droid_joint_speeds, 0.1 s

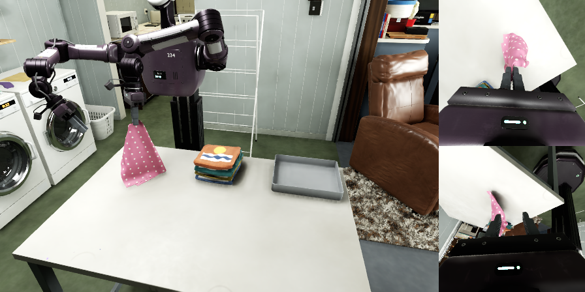R joints 107 63 -106 94 -72 40 0, 485 -241 998, -9 58 -81, -82 -50 -27, 46. L joints 126 10 -108 102 -71 21 135, 460 -18 1038, 19 -1 -98, -72 -68 -13, 4. Torso joints 705. Base. Camera 1370 522 1513, -84 -19 -51, -21 98 -1

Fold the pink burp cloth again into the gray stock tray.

[-0.04, 0.24, 0.11, 0.20, 0.03, 0.12, 0.36, 0.58, 0.42, 0.00, -0.25, 0.04, 0.20, 0.51, -0.44, 0.96, 0.004, 0.000, 0.000, 0.00]
